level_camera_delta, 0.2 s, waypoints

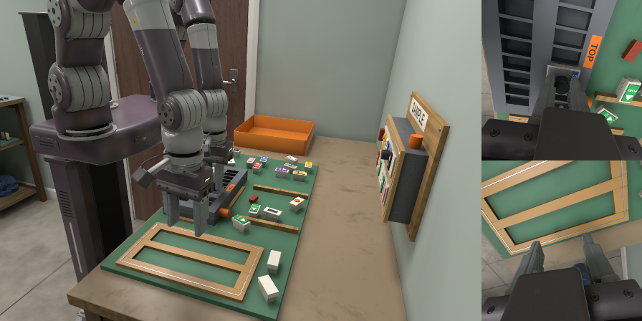R -95 355 504, -1 100 0, 89 0 -46, 55. L -63 399 756, 0 100 0, 94 0 -33, 20. Base. Camera 481, 1 40 92, 100 -3 0

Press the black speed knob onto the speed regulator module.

R500500500 L499500501500499500512 B500500500
